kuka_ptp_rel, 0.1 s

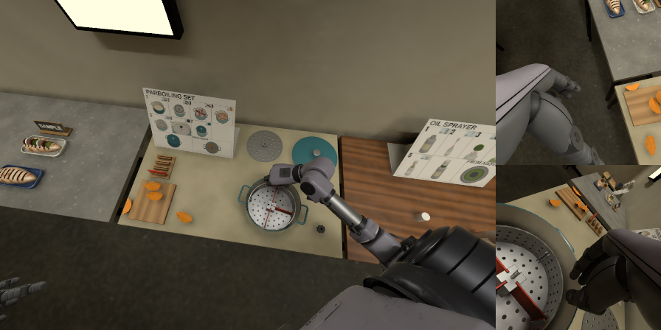R joints -21 22 123 41 -63 -45, 358 -273 168, 16 -5 -99, 63 77 6, 14, tips 15 32 124, 22 61 125, 5 61 125, -11 40 66, -27 38 59. L joints -11 99 134 73 -66 118, 426 385 446, 3 -51 -86, -47 -77 44, 96, tips 15 12 123, 26 -105 124, 5 -106 125, -16 -106 122, -40 -102 103. Torso joints 693. Base. Head -35 66. Camera 209 -34 933, 33 -23 -91, -57 -82 0

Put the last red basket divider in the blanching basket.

R: PTP_REL {A1 1.36, A2 0.93, A3 -1.11, A4 2.04, A5 0.16, A6 -5.78}
L: PTP_REL {A1 -0.08, A2 0.14, A3 -0.01, A4 0.02, A5 0.16, A6 0.06}
